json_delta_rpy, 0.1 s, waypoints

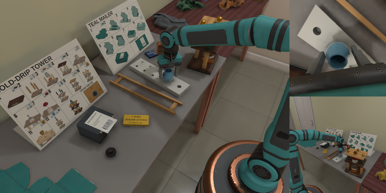R 650 -52 57, -1 0 -100, 64 77 -1, 72. Camera 210 736 821, 42 -55 -72, -80 -60 0

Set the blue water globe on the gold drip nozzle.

{"arm": {"position": {"x": 0.0, "y": -0.6, "z": -4.7}, "rotation": {"roll": 0.4, "pitch": -0.4, "yaw": -0.4}}}
